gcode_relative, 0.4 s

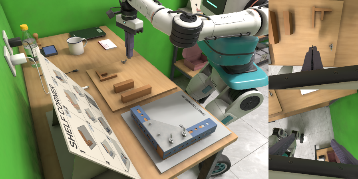R 349 -381 296, 0 0 -100, 0 -100 0, 128. L 506 28 114, 0 0 -100, 55 -83 0, 3. Base. Camera 570 831 548, -8 -77 -63, -99 11 0

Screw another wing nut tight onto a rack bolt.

T2 G91 G1 X-10.7 Y91.3 Z1.0 A0.1 B-0.1 C22.3 S0.0
